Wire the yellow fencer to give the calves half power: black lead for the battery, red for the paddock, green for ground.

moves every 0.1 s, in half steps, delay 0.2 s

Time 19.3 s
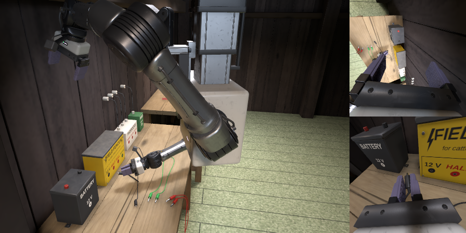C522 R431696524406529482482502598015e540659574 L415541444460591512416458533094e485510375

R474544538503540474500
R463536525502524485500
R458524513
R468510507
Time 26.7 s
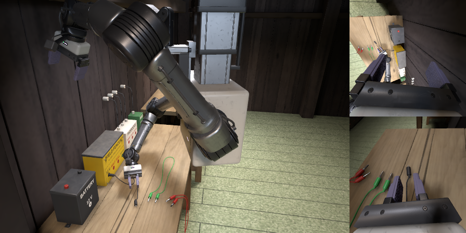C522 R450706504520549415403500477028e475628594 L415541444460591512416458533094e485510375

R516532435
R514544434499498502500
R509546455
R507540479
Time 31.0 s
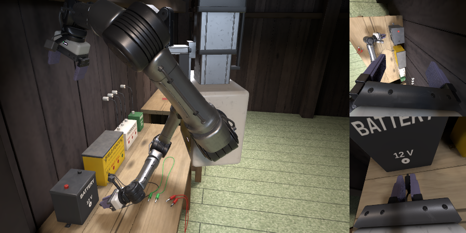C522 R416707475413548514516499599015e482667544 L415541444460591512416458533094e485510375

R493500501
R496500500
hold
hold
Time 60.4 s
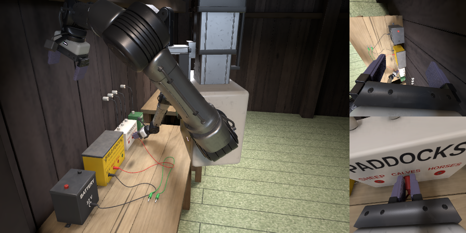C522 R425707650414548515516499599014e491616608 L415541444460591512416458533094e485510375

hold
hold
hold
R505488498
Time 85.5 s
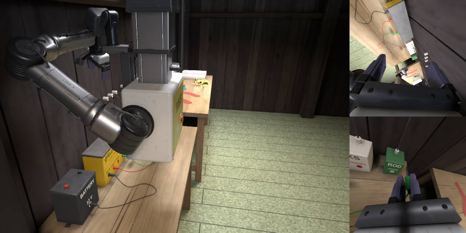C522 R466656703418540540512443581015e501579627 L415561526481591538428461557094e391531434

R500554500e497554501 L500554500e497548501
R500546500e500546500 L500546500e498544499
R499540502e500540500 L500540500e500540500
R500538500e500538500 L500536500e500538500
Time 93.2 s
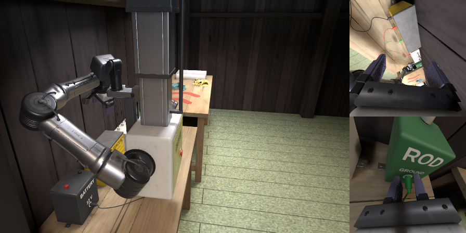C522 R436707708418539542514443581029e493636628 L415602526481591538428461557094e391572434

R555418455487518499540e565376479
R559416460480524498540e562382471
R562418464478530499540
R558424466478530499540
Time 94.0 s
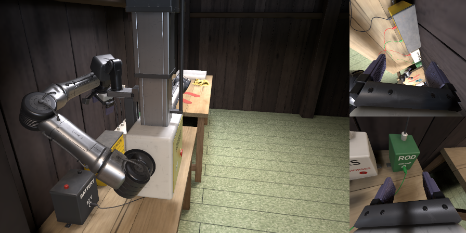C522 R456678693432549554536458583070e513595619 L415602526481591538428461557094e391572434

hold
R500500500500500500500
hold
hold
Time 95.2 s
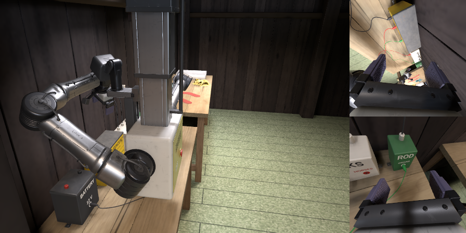C522 R457676692434551555539461583094e514592617 L415602526481591538428461557094e391572434

done
